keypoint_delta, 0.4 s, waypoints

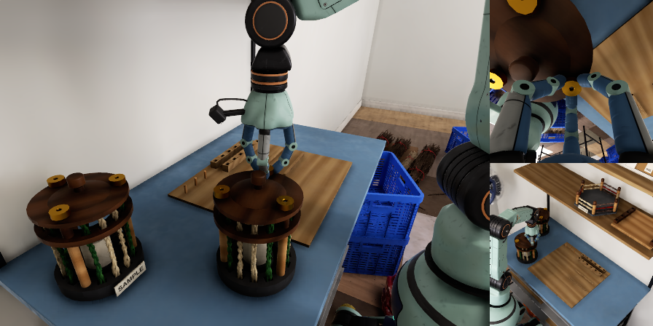R 39 268 488, 0 100 -1, 19 1 98, 20, tips 0 -17 146, 16 9 146, -16 10 146. Base. Camera 1258, 0 47 88, 100 0 0

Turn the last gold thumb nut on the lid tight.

R500500500486500530517500472t500510496i486494493m511491493 B500500500
